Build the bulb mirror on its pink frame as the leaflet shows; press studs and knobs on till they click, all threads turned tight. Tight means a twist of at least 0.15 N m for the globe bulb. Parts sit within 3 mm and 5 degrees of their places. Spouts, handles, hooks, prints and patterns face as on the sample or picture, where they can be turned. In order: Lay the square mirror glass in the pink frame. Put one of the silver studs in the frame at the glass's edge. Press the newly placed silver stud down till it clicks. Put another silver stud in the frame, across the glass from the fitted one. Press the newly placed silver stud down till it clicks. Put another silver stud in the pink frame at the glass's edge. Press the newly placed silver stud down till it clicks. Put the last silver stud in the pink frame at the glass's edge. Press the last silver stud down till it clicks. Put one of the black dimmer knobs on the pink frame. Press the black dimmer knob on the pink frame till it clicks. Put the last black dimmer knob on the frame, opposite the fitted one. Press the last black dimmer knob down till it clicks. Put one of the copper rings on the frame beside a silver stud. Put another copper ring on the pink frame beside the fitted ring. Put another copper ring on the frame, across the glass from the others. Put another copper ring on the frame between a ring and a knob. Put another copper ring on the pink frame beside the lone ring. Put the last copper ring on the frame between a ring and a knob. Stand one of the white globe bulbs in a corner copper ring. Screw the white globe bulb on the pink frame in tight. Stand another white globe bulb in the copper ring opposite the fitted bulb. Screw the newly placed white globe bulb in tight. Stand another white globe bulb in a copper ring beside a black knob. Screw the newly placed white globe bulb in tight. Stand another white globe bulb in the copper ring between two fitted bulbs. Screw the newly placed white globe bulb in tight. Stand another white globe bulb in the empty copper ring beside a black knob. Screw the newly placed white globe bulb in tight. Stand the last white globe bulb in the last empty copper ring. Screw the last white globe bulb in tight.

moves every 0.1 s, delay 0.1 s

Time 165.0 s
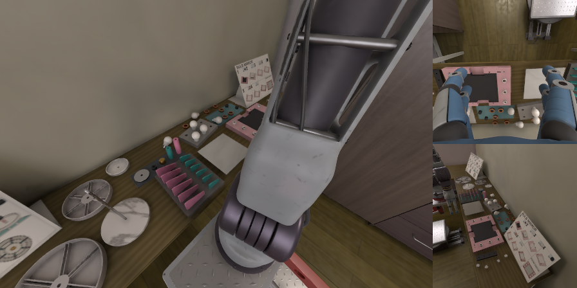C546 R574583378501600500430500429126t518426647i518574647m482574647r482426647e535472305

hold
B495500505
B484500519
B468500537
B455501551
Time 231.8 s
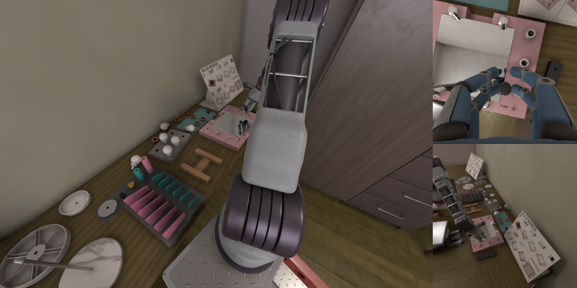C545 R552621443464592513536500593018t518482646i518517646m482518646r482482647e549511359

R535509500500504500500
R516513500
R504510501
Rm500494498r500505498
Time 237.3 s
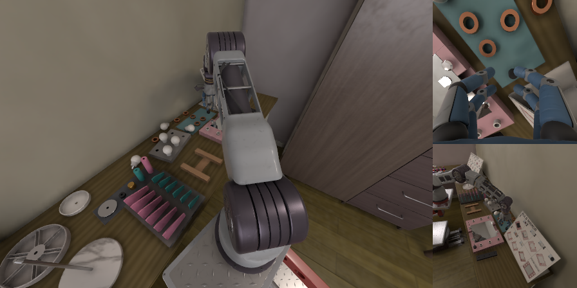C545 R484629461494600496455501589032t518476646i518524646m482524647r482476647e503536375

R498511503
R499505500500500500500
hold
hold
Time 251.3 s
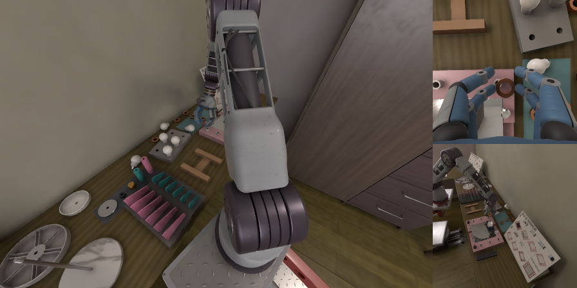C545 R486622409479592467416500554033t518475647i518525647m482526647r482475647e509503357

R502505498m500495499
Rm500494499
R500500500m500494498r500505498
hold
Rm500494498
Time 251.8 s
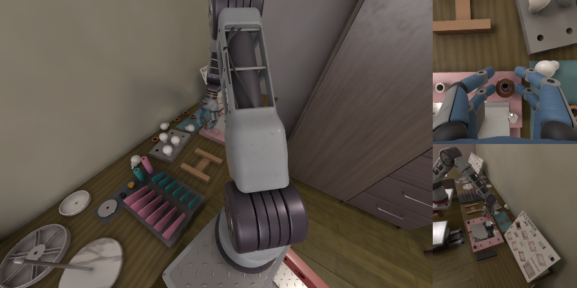C545 R487624408480592467416501554033t518475647i518525647m482525647r482475647e509504358

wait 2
R501503501m500494499
R501506502
R501508501m500493498
R500508500r500506498
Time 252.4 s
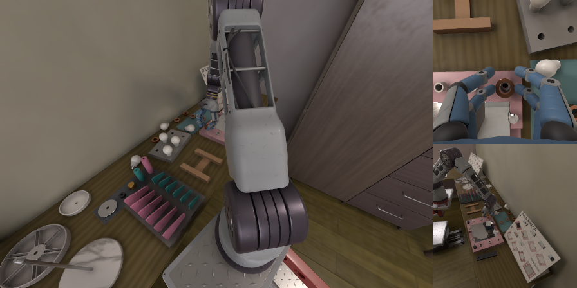C545 R487626408480592467416501554033t518475647i518525647m482525647r482475647e509505359

R500508500
R500507500
R500504500r500507499
hold
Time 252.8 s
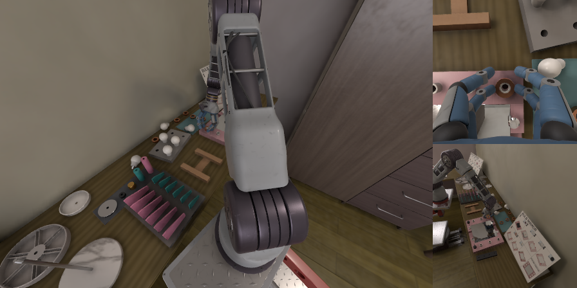C545 R487629408480592467416501554033t518475647i518525647m482525647r482475646e509506360

hold
hold
R500500500t500498500i500502500m500495499r500506499
Rt500495500i500505500m500499499r500502499
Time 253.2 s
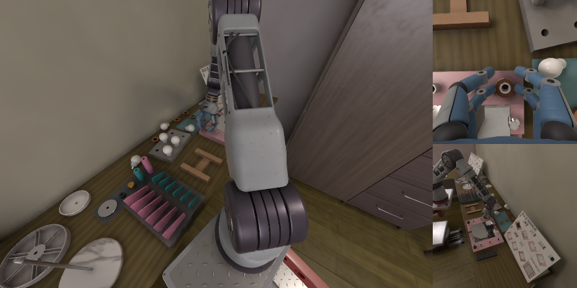C545 R487629408480592467416501554035t518474647i518525647m482525647r482474647e509506360

Rt500494500i500506500m500501499r500500499
Rm500502499r500499499
Rm500502499r500498499
Rm500502500r500497499
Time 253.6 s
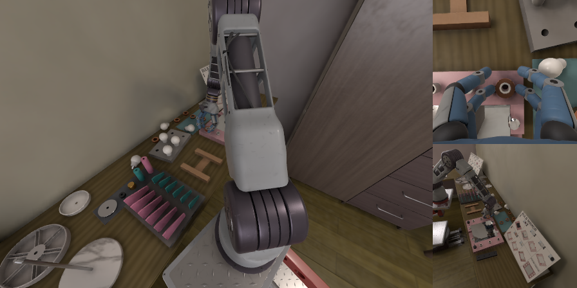C545 R487629408480592467416501554045t518469647i518531647m482528646r482473646e509506360

Rm500503501r500496500
Rm500503501r500497501
R500498500r500498501
R500489502500501500500
R498481507
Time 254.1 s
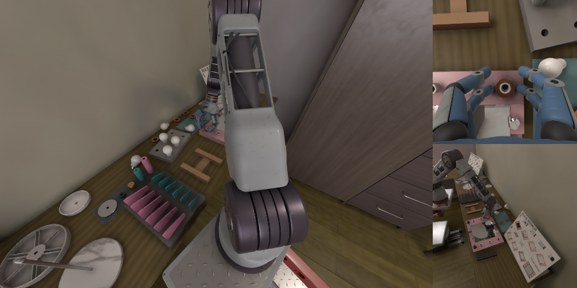C545 R487627408480592467416501554046t518469647i518531647m482530646r482469646e509505359

R492482524500504500500
R487490543500507500500
R484497554500508500500
R484503555500508500500
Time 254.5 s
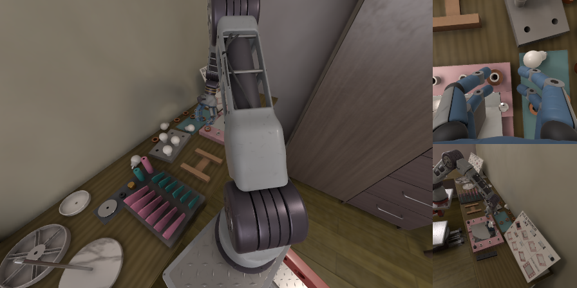C545 R483622421478592469420501560046t518469647i518531647m482530646r482469646e508513365

R486511547501508500500
R489517537501506500500
R493519522
R497518508500502501500
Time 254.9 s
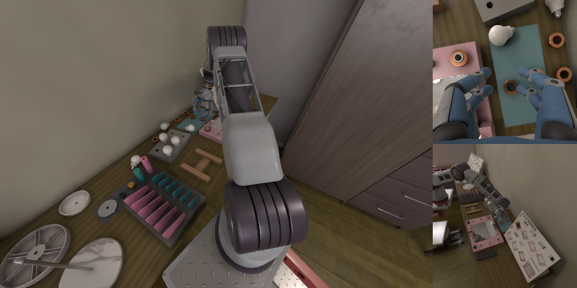C545 R477627440475592471426501567046t518469647i518531647m482531646r482469646e506531374

R499509501
hold
R500500500
hold
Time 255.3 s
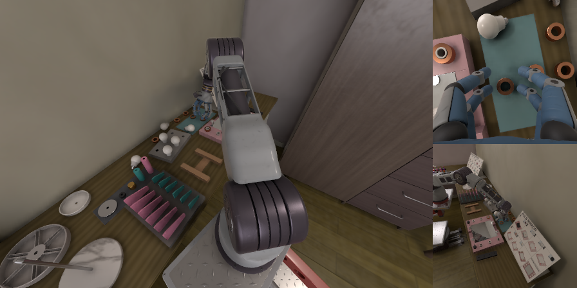C545 R477631441474592471427501569046t518469647i518531647m482531646r482469646e506532374

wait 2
R500505500
R500510501500499499500
R500512501
R500511500
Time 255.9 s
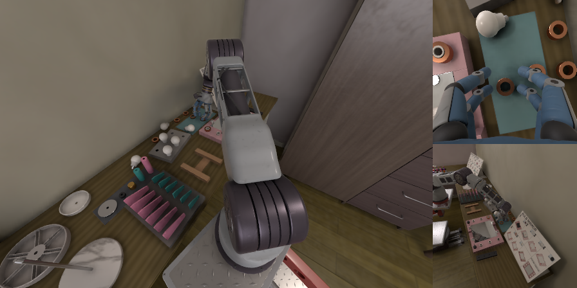C545 R477634441475592471427501568046t518469647i518531647m482531646r482469646e506535375

R500507500
hold
hold
R500502500t500504500i500496500m500497500r500503500
R499502500500500501500t500505500i500495500m500496500r500505500
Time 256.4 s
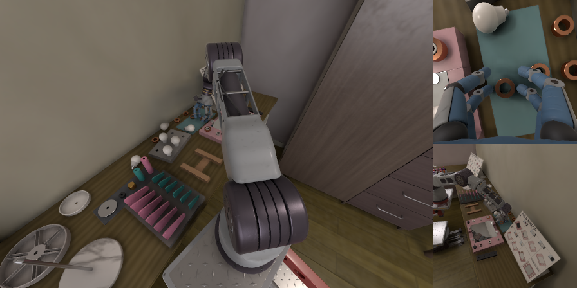C545 R477636441475593471427501568045t518470647i518530647m482530646r482469646e506535375

Rt500506500i500495500
Ri500496500m500496500r500505500
Rm500497500
Rr500505500
